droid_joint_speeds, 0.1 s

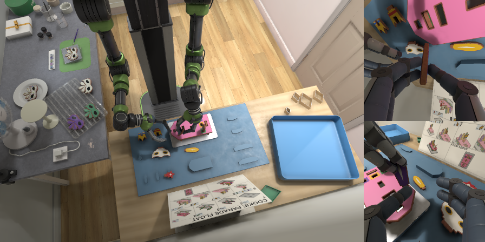R joints 4 -2 104 72 -98 23, 534 -48 151, 61 68 -39, 75 -66 4, 38, tips 0 -28 146, 12 27 146, -12 27 147. L joints -19 7 117 -16 -96 -95, 539 38 165, 23 -51 -83, 50 79 -35, 6, tips 0 12 146, 12 -12 146, -12 -11 147. Torso joints 703. Base. Camera 904 -37 1172, -38 8 -92, 23 97 -1

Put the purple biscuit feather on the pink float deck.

[0.00, 0.00, 0.00, 0.00, 0.00, 0.00, 0.70, 0.000, 0.000, 0.000, 0.000, 0.000, 0.000, 0.000, 0.000, 0.000, -0.15, -0.29, 0.33, -0.69, -0.27, 0.35, 1.00, 0.000, 0.000, 0.000, 0.000, 0.000, 0.000, 0.000, 0.000, 0.000, 0.000, 0.000, 0.000, 0.00]
